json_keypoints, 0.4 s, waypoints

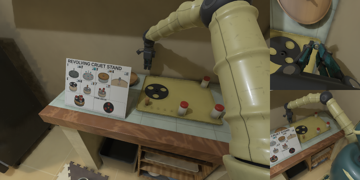R 967 -215 130, 14 -5 -99, 90 -40 15, 18. Base. Camera 135 -12 596, 76 -10 -64, -12 -99 0
{"arm": {"points": [950.5, -209.4, 248.2, 950.0, -207.1, 126.7, 984.7, -222.6, 132.4]}, "base": [0.0, 0.0, 0.000]}

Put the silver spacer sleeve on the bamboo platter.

{"arm": {"points": [962.6, -77.1, 285.5, 952.3, -71.0, 165.2, 978.7, -82.8, 165.8]}, "base": [-0.1, 0.0, -0.001]}
